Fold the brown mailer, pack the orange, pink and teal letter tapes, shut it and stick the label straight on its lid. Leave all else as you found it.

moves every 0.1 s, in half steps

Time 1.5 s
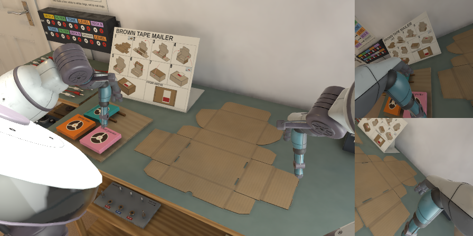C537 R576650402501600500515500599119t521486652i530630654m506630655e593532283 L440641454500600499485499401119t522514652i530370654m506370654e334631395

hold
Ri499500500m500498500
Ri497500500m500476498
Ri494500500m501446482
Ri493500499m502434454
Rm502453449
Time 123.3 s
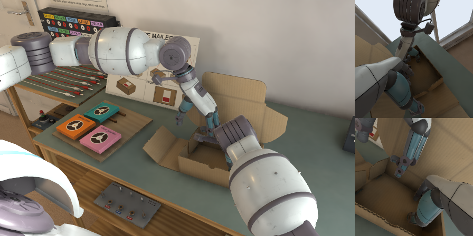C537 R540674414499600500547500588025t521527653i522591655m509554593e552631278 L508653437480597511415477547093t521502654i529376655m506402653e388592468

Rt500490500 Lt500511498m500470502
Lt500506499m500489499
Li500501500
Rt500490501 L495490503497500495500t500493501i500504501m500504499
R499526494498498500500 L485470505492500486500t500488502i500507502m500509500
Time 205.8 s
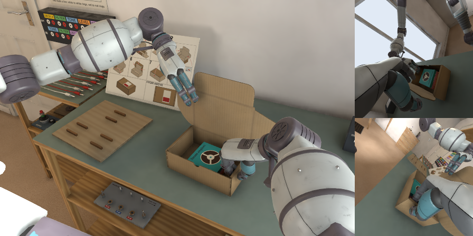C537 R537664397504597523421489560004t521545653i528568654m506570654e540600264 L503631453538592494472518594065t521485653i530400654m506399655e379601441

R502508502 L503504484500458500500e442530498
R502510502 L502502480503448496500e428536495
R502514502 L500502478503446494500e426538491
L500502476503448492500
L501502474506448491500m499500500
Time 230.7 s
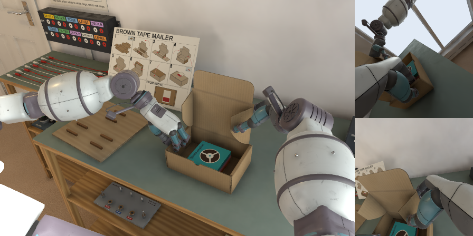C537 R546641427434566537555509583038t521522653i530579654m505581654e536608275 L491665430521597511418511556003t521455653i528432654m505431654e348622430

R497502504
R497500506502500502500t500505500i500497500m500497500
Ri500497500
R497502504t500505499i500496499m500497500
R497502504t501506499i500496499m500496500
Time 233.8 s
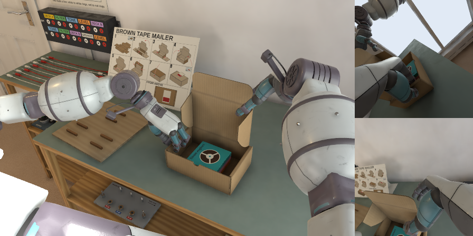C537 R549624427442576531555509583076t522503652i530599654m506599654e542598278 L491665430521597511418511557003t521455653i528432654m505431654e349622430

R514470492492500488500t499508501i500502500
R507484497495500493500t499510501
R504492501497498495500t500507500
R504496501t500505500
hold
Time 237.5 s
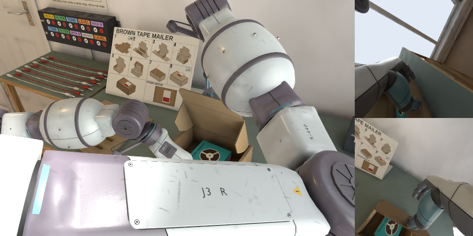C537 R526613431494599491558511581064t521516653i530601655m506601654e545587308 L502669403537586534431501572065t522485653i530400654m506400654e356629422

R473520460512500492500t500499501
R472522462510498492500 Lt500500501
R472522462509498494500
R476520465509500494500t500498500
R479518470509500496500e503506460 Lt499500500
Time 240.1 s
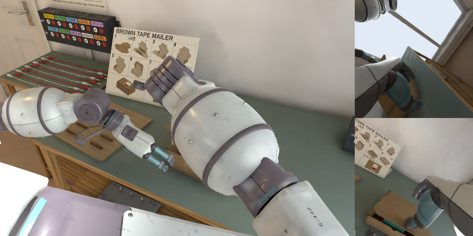C537 R513627413510599514558483580066t521515654i530601655m506601654e544595282 L474664416535590524424513563065t521485653i530400654m506399654e327623426

R484542475512500490500 L414460570466486506500
R481546472514500488500 L425454564466486506500
R480548474516500489500t500500499e486520455 L446444549468488508500
R482552474516500489500e483520458 L465434534469492513500
R487554479516500489500e480524462 L483434525471494513500
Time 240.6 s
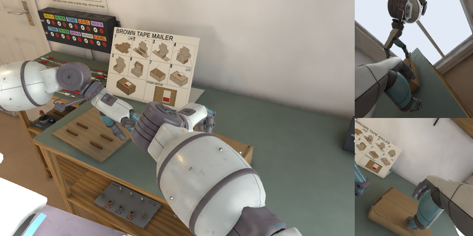C537 R509639407520594527555466577065t521516653i530601655m506601654e540600271 L458649428527596500416523550065t521485653i530400654m506399654e312610432

R489558482516500489500t500499500e478528464 L490444521476496510500
R490554486516500489500 L494462513482498507500
R492548488516500489500 L496474509489498504500
R495542493516500489500t500499501 L497486504495498503500
R498538498519500487500 L500492502
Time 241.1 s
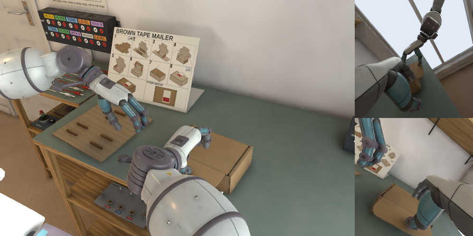C537 R508651404529587540550450570066t521515653i530601655m506601654e535608262 L457641430522597490414525545065t521485653i530400654m506399654e313606435

R500538502519500487500 L500498500498500502500
R502538502517500487500e477526490
R502526502512500492500e487516496
R502508502e496504499
R504478503495502503500
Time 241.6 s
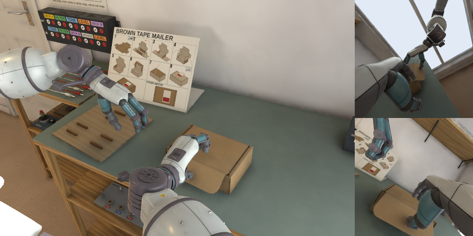C537 R508656404534581548547441566064t521516653i530601655m506601654e531612260 L457641430522597488414525545065t521485653i530400654m506399654e313606436

R505446505489502506500
R505430507486500508500t501499500
R505430507486500510500e529464521
R507434507488500508500e528464523
R508440510491500506500
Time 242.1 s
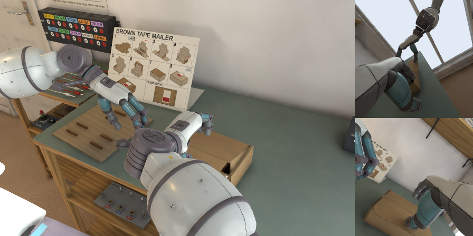C537 R509639406528588538551452571066t522514654i530601655m506601654e537604265 L457641430522597488414525545065t521485653i530400654m506399654e313606436

R510450512493500505500
R511452516495500503500t500501500
R511456516495500503500
R509462516495500503500
R508474512
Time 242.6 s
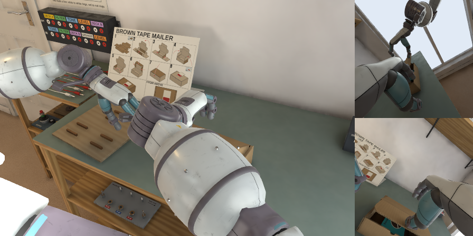C537 R511627410525591534553458573065t522515654i530601655m506601654e541600270 L457641430522597488414525545065t521485653i530400654m506399654e313606436

R505488505
R502496500 L500500500
hold
hold
hold
R523474508493494503500t500498500i500502500m500502500e520464500
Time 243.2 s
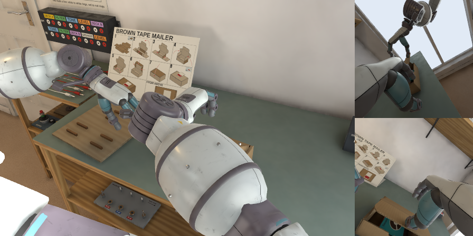C537 R512626410525591534553458573065t522515654i530601655m506601654e541600271 L457641430522597488414525545065t521485653i530400654m506399654e313606436

R548452517486486508500t500494500i500505500m500506500
R572464531477476514500t500491500i500509500m500509500
R584500544466466518500t500490500i500510500m500510500
R592514555464462522500t500489500i500511500m500510500
R593516560465460524500t500489500i500511500m500511500 L502498500
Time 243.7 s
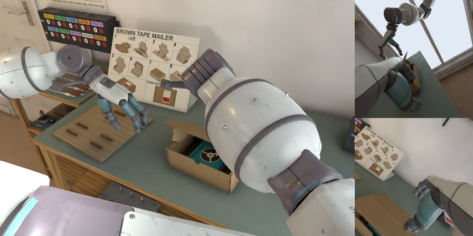C537 R529622418507599515537484592089t522503654i530613655m506613654e549583276 L457641430522597489414525545065t521485653i530400654m506399654e313606436

R591516559465462524500t500489500i500510500m500511500 L519488475497506508500
R589518559463462524500t500492500i500507500m500508500 L539474442493512517500
R579522555465468524500 L555462423490516523500
R566526553467478525500 L560462415487518524500
R535528543467498523500 L564464418485520526500
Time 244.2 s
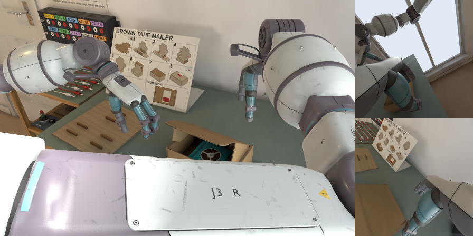C537 R549628431484597480506521598112t522492653i530624655m506624655e549579304 L466634415506598480416515553065t521485653i530400654m506399654e333606441

R501526531469518523500 L565470422485520526500
R476526520470536519500 L574480430485522528500e645486508
R461530511470548517500e487504540 L584494438484522530500e657486498
R455530510472552517500e489506528 L589504449485522526500e651488485
R456534508472554519500 L580512460487520524500
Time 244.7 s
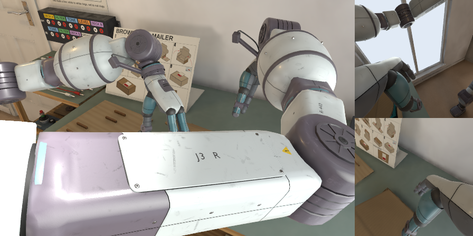C537 R543634436458584465525547584112t522491653i530624655m506624654e544580321 L483630398478593470425504566065t521485653i530400654m506399654e372604441

R456532506474548518500 L560508474491514517500
R459530505479540515500 L538504482494508511500
R467528500484528509500 L518502489497504506500
R479526494491514504500 L509502496500502502500
R488526490 L504502499500502500500
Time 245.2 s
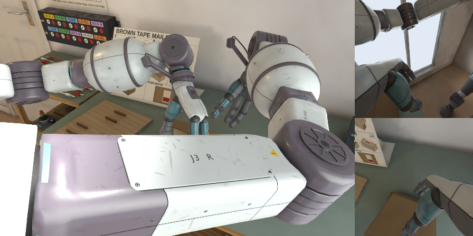C537 R532643437435570469544567560112t522491653i530624655m506624654e541584324 L495632392464587466432500573065t521485653i530400654m506399654e389602437

R492530488
R494530489
R492528490
R493520493
hold
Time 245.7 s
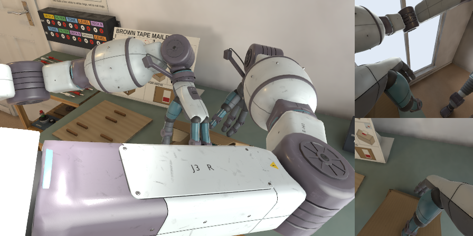C537 R530650434435570469544567560112t522491653i530624655m506624654e541588321 L495632392464587466433500574065t521485653i530400654m506399654e389602437

hold
L502502500
R497502495502502500500 L505514507498500502500
R492502488504502499500 L508528514497500504500
R492502486505500497500 L510534514497500504500
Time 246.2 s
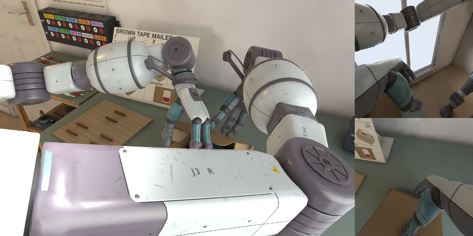C537 R529651433436571471545566560112t522491653i530624655m506624654e541589318 L496635393462586465432500574065t521485653i530400654m506399654e390603436

R492500488 L512532512
R495500493 L510534512500500502500
L506536511
L504536509
R498502500500500500500 L506536509500502498500
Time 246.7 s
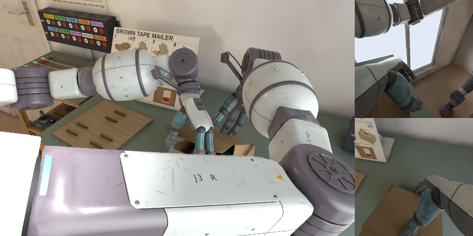C537 R528650432437572472546564561114t522492653i530624655m506628654e542589316 L498644396461585465432500574065t523485653i530400654m506399654e392605433

Rm500496501 L510534514503502496500t497499500
Rt500503501i500497501m500496501 L515530519505500493500e502498500
Rt500505501i500495501m500495501 L516526523510500490500t494500499
L517522528513500484500t492500499
Rt499504501 L519516528516500479500
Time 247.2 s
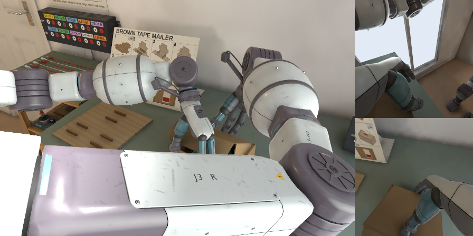C537 R529650432437572472546564561114t523493654i530625654m506630654e542589316 L501652400469591472433500574063t526483653i530400654m506399654e391606433

L517510528521500475500t491502500m499499501
L516502525523502474500t491502500
L514498523523502474500
L514498523520500477500t495502500
L514498523518500479500
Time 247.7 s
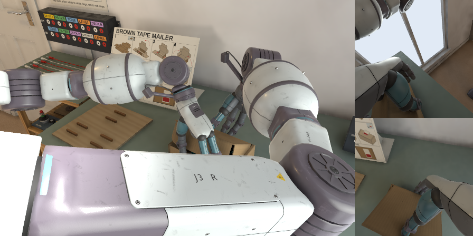C537 R529650432437572472546564561111t523494654i530624655m506628654e542589316 L505654406490599490432500574065t520484653i530400654m505398655e384607435

L515498521518502481500t496502499m500501499
R496504497500500500500 L511496518517502483500
R495506495507500495500e508498481 L506496511515500482500t497501499
R492508490512500492500 L500498502513500484500e472502507
R490508488514500490500 L497502495513502486500t498501500
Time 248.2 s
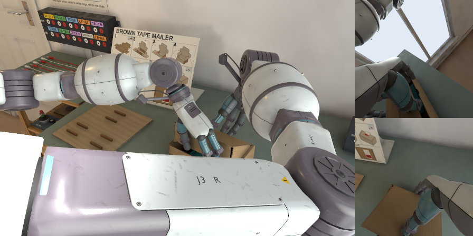C537 R528651431439576476549560564109t522495654i530622655m506627654e543588313 L508655410505600504432500574065t519485653i530400654m505399654e379607437

R492508490514500490500 L496500497513502486500
R491510492514498490500 L495502495513500486500t499500500
R493510493512498492500 L495500495510500488500m501500500
R493510493512500492500 L493500495510502490500
R493508495511500494500 L493498493510502490500
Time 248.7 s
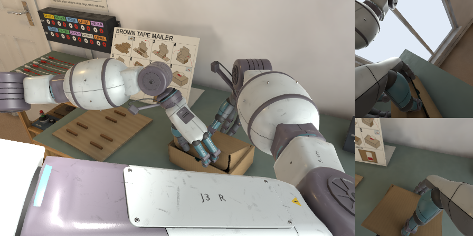C537 R527653430447583485554547570109t523495654i530622655m506626654e544590304 L507655409517597515433500574065t521485653i530400654m506399654e372609437

R495508495509500496500 L487494481t498500500
R494508497507500495500 L480490474503500496500
R496508497507498495500 L470488472500498498500t499500500m499500500
R496506497507498495500 L460488474494496497500t501500500
R497506495509500494500m500499500 L437482487489490496500t502500500
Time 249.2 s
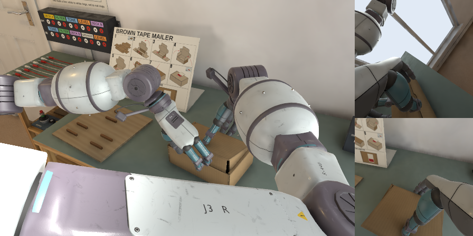C537 R527654429451587491555539574107t522495655i530622655m506625655e545591300 L501652403521596517432502573065t520485653i530400654m506399654e364611437

R495508495512500492500 L417478497483484495500
R495508495512500490500 L409474510477478494500
R493508493514500490500t499502500 L411472520474476495500e384498499
R495508495514500492500 L428472540478476498500e404486503
R497510495512500492500i500497500m500499500 L449472556482476501500e428482505
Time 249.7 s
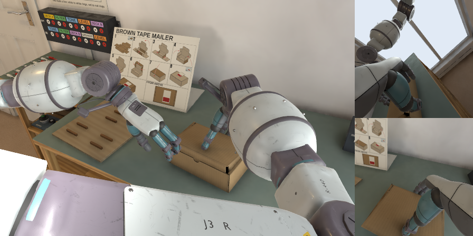C537 R526656429458591501558526577106t522496654i530622655m506624655e545592293 L479645407524597503419518556065t521485653i530400654m505399654e337612437

R498510498512500492500t500503500m500498500 L462472566483476503500
R498510500512500492500t500501500i500498500m500499500 L469472572485476505500
R500508500509500494500m500499500 L474474564487478504500
R500508498509500494500 L478478553489482504500
R500508498509500494500t500498500i500501500m500501500e501502484 L483486538491488503500
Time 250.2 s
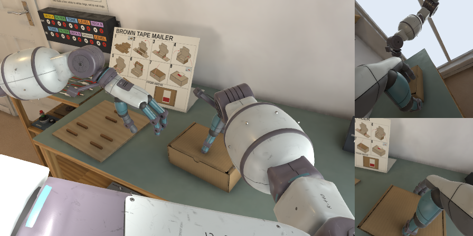C537 R526658429465593509559514579105t522496654i530620655m506623654e544594288 L471638423521598495409521536065t521485653i530400654m505399654e325607439

R500508500509500494500t500497500i500503500e501502486 L492490523496492501500
R500506500507500495500 L496496511
R500498500502500498500t499496499i500502500 L499496508500498500500
R505478507491500506500i500501500
R510458514483500513500
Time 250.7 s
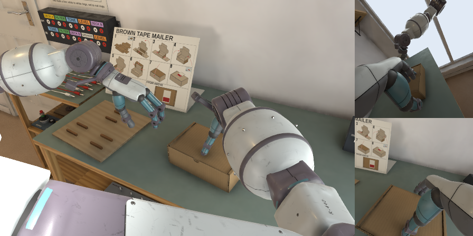C537 R526657429466593511560512579111t522492654i530624655m506624654e545594288 L469636426520598493408521532065t521485653i530400654m505399654e323606439

R509446516484500511500
R506448509489500506500t500501500
R500454500500500500500t500501500
R497460493509500494500
R496474491509500494500
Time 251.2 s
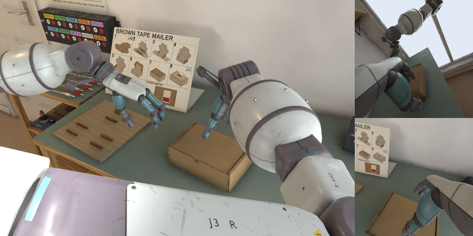C537 R527645430463593507559518578111t522492653i530624655m506624654e547589291 L469636427521598493408522532065t521485653i530400654m505399654e323606439

R497482495507500495500
R498492500
R500496500
hold
hold
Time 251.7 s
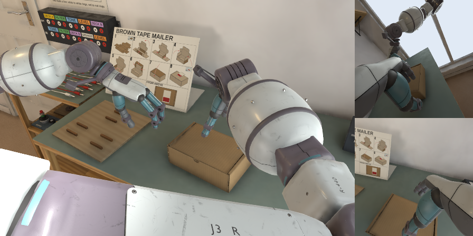C537 R527642430465593510560514579111t522492653i530624655m506624654e547588289 L469636427521598494408522532065t521485653i530400654m505399654e323606439

R500500500
hold
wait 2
Rt500499500m500499500
Rt500498500i498502500m500482498
Rt500497499i495504499m500449480
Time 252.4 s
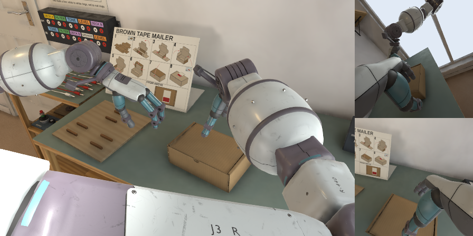C537 R527642430465593510560514579111t521491653i529625655m506619654e547588289 L469636427521598494408521532065t521485653i530400654m505399654e323606439

Rt500496499i493504498m502437453
Rt500496499i494503498m503456446
Rm502483461
hold
Rm500499495
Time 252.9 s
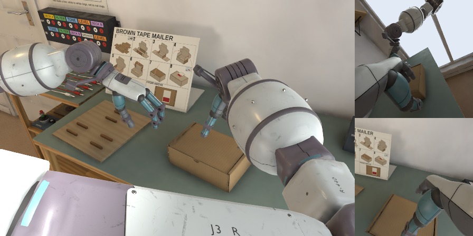C537 R527642430465593510560514579083t522486652i522625654m508555594e547588289 L469636427521598494408521532065t521485653i530400654m505399654e323606439

hold
R517496475503500494500t500503501i500496500e507484471 Lt500496500i500504500m500503500
R545490429505502483500t500507501i500493500e515466419 Lt500493500i500507500m500507500
R568484392506502477500t500510501i500491500e513452382 Lt500490500i500510500m500510500
R573484379507502475500t500511501i500492499e507448371 Lt500489500i500511500m500511500
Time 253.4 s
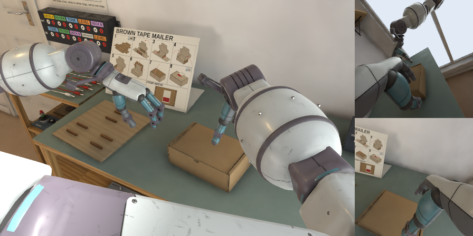C537 R534641421473596512561507579074t522491653i522618656m508555593e549582275 L469636427521598493408522532055t521480653i530405654m505404654e323606439

R576484386507502475500t499510500i499492499e502444378 Lt500490500i500511500m500511500
R576490396504504476500t499510500i499491500e496442389 Lt500491500i500511500m500511500
R584490418505504474500t500511500i500491500 L517502519500500502500t500491500i500505500m500505500
R592492441503504474500t500511500i500490500 L551504546500504502500t500497500i500505500m500505500
R601502468499506473500t500511500i500489500 L576510561500506502500t500497500
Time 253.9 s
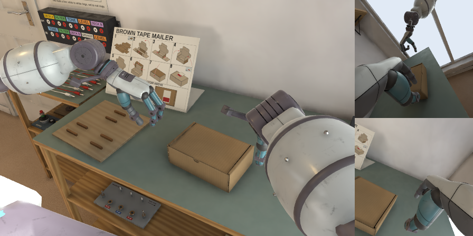C537 R558636392500598518563486577048t521510653i521602655m508555593e548568248 L473636431520598493408521533025t521465653i530420655m505419654e329605440

R616502497497508471500t500510500i500489500 L586508566502506502500t500501500i500501500m501500500
R623502518495510471500t500510500i501489500 L583506568502506502500t501492498i500505499m500502499
R623504528495510471500t500510500i501489500e508524546 L581508568502508502500t500499500i500501500m500501500
R622502534496510469500t500510500i500494500e508528554 L574506562504506503500t500498500i500501500m500501500
R624502535496512469500t500510500i500495500e505532560 L563504554504504503500t500492498i500505498m500503499
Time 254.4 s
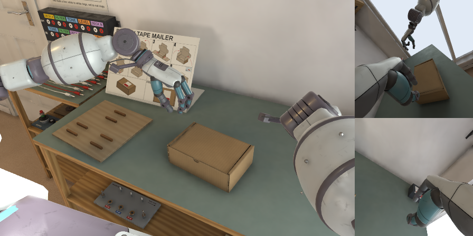C537 R589637394524596514563474573026t521524653i522587655m508554593e550572256 L494639447517598492410519539019t522462653i530424654m506422654e355604444

R626502535496512469500t501501499i501495499m500500499e503534564 L549502541502504500500t500501500i500499500m500499500
R626504535496510467500t501510498i502485497m500500497e500534567 L534500526t500502501i500497501m500499501
R614506533496510469500t500501500i500499500m500500501e500534567 L518504515502500500500m500499501
R601502528497508473500t500503500i500499500m500500501e497530562 L509500508
R577502522498506479500t500499501i499507502e497524552 L501502504
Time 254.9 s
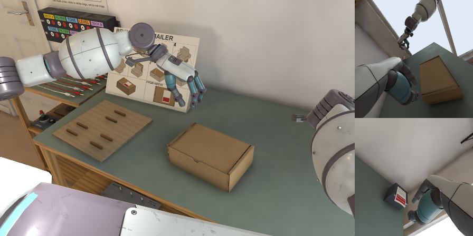C537 R625637403551586505561460568014t522533653i523579654m509554593e550580273 L504639455516598492411518541020t522463653i530422655m506422655e366602444

R550500515499504486500
R527504509500504490500
R515502507 L500500498
R507500505501500496500
hold
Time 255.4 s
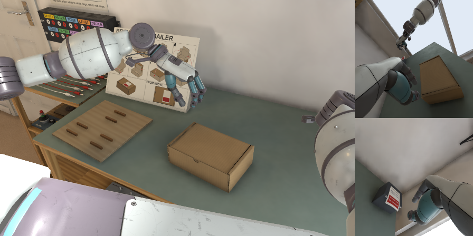C537 R633637405557582504559456567015t522533653i523583655m509554593e549583278 L504639455516598493411518541020t522463653i530422655m506422655e366601444

hold
hold
hold
R500526498516504491500
R499552496532506479500
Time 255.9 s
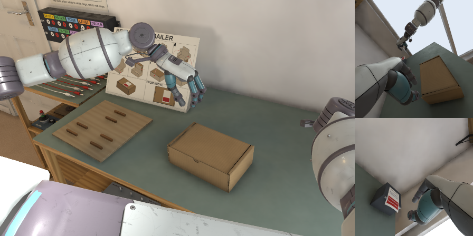C537 R633640405561579509558448562015t522533653i523583655m509554593e548585278 L504639455516598493411518541020t522463653i530422655m506422655e366601444

R501570496539506475500e462584495
R506562503539506475500
R508556512533504477500
R511556520526502480500
R514546525521500484500
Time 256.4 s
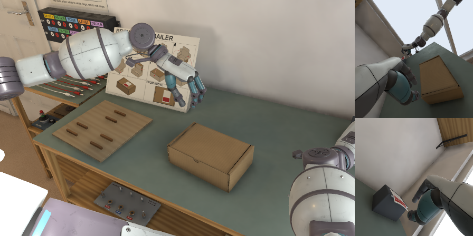C537 R637655409575560527547422541015t522533653i523583655m509554593e538606282 L504639455516598493411518541020t522463653i530422655m506422655e366601444

R516540525517500487500
R516528523512500492500
R512516525
R514504523
R515502521500502498500
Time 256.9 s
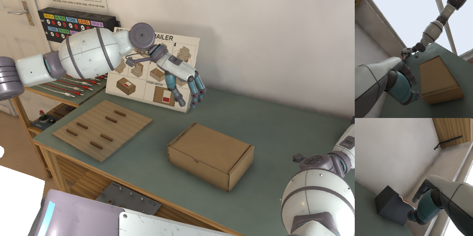C537 R641660415578554531543417536015t522533653i523583655m509554593e533611295 L504639455516598493411518541020t522463653i530422655m506422655e366601444

R515504521
R512504523500500500500
R510500514
R503500505
hold
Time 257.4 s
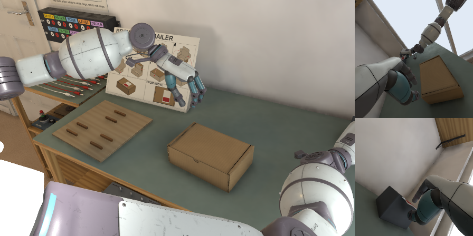C537 R643660419578554531543417536015t522533653i523583655m509554593e532611302 L504639455516598493411518541020t522463653i530422655m506422655e366601444

hold
Rt500502500i500497500
Rt500506500i501494500
Ri501493500
Rt500505500i501493500
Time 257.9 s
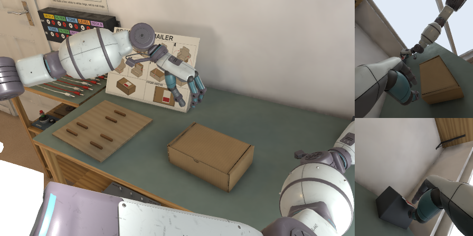C537 R643660419578554531543417536007t522538653i524576655m509554593e532611302 L504639455516598493411518541020t522463653i530422655m506422655e366601444

Rt500504500i501493500
Rt500504500i501493500
Rt500504500i501493500
Rt500505500i500499499
Rt500505500
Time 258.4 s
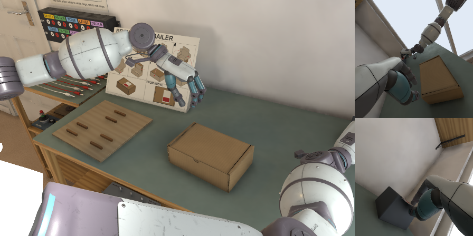C537 R643660418578554531543417536000t522544653i524571656m509554593e532611302 L504639455516598493411518541020t522463653i530422655m506422655e366601444

Rt499505500
Rt499505500
Rt500505500
Rt500502499i500497499
Rt501503498i501494498m500500497
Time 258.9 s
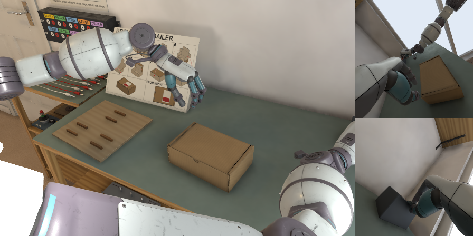C537 R643660418578554531543417536000t521549653i524572655m509554593e532611302 L504639455516598493411518541020t522463653i530422655m506422655e366601444

Rm500499496
Rt500504499i501494499m500500496
Rm500500496
R502490502m500500496
R505478505t501505498m500500496e511486496
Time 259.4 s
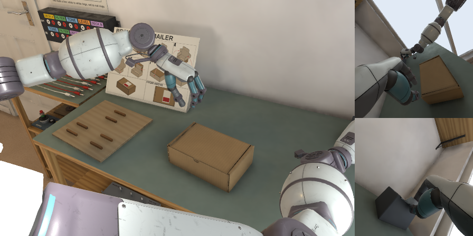C537 R643659419578554531543417536000t521548653i525568654m509554586e533611302 L504639455516598493411518541020t522463653i530422655m506422655e366602444

R508466510t501506498m500500496
R513458517i500497499m500501497
R514462523
R515456527t503512497i501497499
R517452530t503514497m500500499
